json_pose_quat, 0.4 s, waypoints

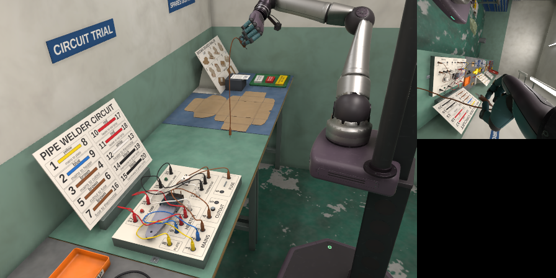R 494 -73 1263, 60 56 -57, -68 73 0, 0, tips 19 35 106, 19 55 108, 7 44 66, -10 42 59, -22 41 54. Base. Camera -59 1083 1591, 46 -73 -50, -86 -50 -7
{"arm": {"position": [0.494, -0.073, 1.263], "rotation": [0.430, -0.324, 0.826, 0.168], "gripper": 0.000, "thumb": [0.019, 0.035, 0.106], "index": [0.019, 0.055, 0.108], "middle": [0.007, 0.044, 0.066], "ring": [-0.010, 0.042, 0.059], "little": [-0.022, 0.041, 0.054]}, "base": [0.000, 0.000, 0.000]}

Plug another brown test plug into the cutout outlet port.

{"arm": {"position": [0.449, -0.010, 1.262], "rotation": [0.409, -0.409, 0.787, 0.212], "thumb": [0.019, 0.038, 0.105], "index": [0.019, 0.052, 0.107], "middle": [0.006, 0.044, 0.066], "little": [-0.022, 0.041, 0.053]}}
